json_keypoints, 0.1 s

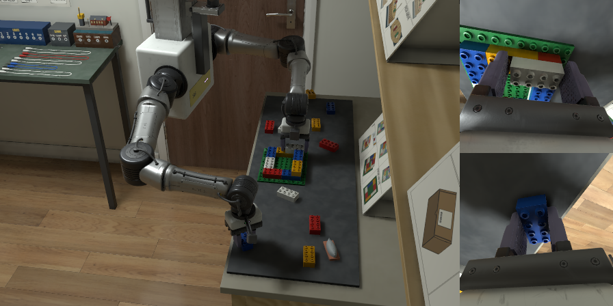R 466 -615 28, 0 0 -100, -74 -67 0, 30. L 502 -147 52, 0 0 -100, 99 16 0, 70. Base. Camera 830 -1657 1119, -29 76 -58, 94 33 -3
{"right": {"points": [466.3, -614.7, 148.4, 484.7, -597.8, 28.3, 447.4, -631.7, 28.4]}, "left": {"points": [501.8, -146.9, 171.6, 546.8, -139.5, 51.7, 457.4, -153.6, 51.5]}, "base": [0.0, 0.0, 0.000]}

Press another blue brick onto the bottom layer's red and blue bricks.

{"right": {"points": [466.2, -614.7, 148.8, 481.3, -600.9, 28.7, 450.6, -628.7, 28.8]}, "left": {"points": [502.1, -147.1, 172.3, 550.9, -139.0, 52.6, 454.7, -154.1, 52.0]}, "base": [0.1, 0.0, 0.000]}
